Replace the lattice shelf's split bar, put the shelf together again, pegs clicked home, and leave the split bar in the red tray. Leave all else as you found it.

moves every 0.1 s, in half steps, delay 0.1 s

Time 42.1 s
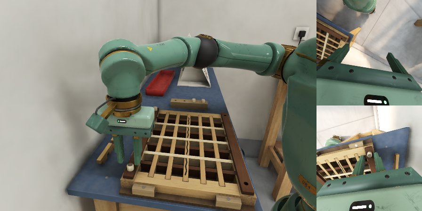C525 R483574337500600499401500517028e531523393 L565537292499600501517501401110e588510229

R501526506500500502500
R501530504
R502522501
R502512501
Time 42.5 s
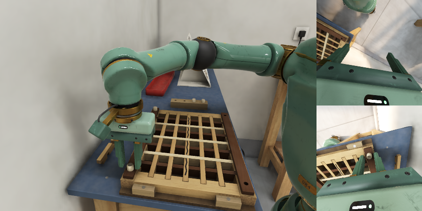C525 R483579338499600499401500517028e530526394 L565537292499600501517501401110e588510229

hold
hold
R500498500500500500472
hold
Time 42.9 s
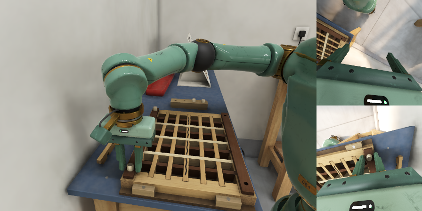C525 R483580338499600499401499517028e530526395 L565537292499600501517501401110e588510229

R502498500
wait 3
R502494500
R502488500
R502482500
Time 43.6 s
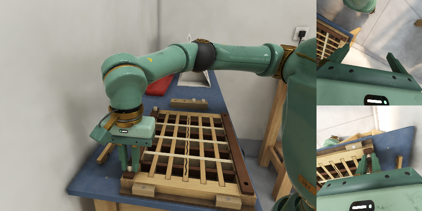C525 R483580338499600500401499517015e530526394 L564537292499600501517501401110e588510229

R502474500
R502460500
R503452505
R512466534
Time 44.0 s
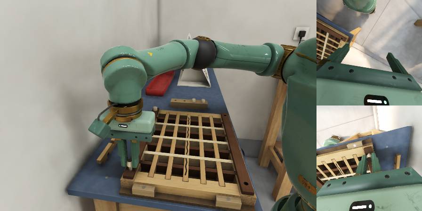C525 R483574338499600499401499517015e530522394 L565537292499600501517501401110e588510229

R522486567
R529496590
R534498601
R535498605
